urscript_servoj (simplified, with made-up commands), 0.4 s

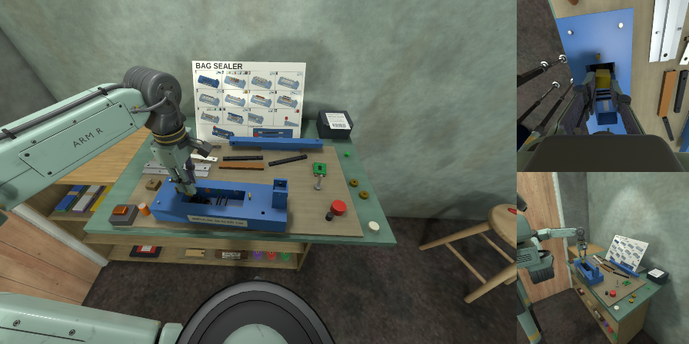R joints -89 109 75 119 -114 -93 -109, 583 165 121, 0 0 -100, 97 -26 0, 22. Torso joints 611. Base. Camera 236 -3 521, 69 -2 -73, -4 -100 0
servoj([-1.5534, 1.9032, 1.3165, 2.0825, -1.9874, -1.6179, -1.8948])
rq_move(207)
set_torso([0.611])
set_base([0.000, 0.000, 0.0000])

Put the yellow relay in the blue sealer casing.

servoj([-1.5594, 1.8628, 1.3524, 2.1179, -1.9347, -1.5955, -2.0241])
rq_move(219)
set_base([0.000, 0.000, 0.0001])
